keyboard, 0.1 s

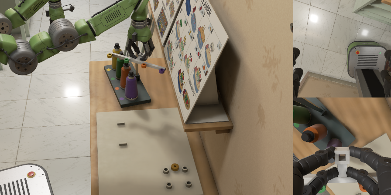R -13 917 1462, 3 100 5, 90 0 -43, 15, tips 19 -15 145, 18 16 145, -18 13 144, -18 -13 144. L -423 1017 1823, 0 100 0, 38 0 -92, 126, tips 18 74 147, 18 -74 147, -18 -74 147, -18 74 147. Base. Camera 1144, 1 61 79, 100 -1 0

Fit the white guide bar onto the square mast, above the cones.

R> a2 r16 w15 e7 x15 index 0 0 -1 middle 0 0 1 ring 0 -1 1
